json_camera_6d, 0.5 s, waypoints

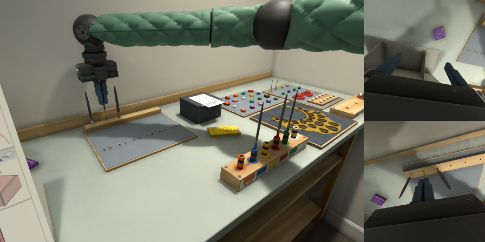R -259 -69 687, 1 90 45, 81 -26 52, 4. L -427 -47 351, 1 90 44, 81 -26 52, 110. Base. Camera 349, -1 -90 -45
{"right": {"position": [-0.259, -0.069, 0.687], "rotation": [-0.582, -0.359, 0.730, 0.813, -0.265, 0.518], "gripper": 0.004}, "left": {"position": [-0.427, -0.047, 0.351], "rotation": [-0.583, -0.357, 0.730, 0.812, -0.264, 0.520], "gripper": 0.110}, "base": [0.000, 0.000, 0.000]}

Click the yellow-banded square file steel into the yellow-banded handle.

{"right": {"position": [-0.090, -0.068, 0.602], "rotation": [-0.582, -0.359, 0.730, 0.813, -0.264, 0.518], "gripper": 0.000}, "left": {"position": [-0.426, -0.047, 0.351], "rotation": [-0.583, -0.358, 0.729, 0.812, -0.263, 0.521], "gripper": 0.110}, "base": [0.000, 0.000, 0.000]}
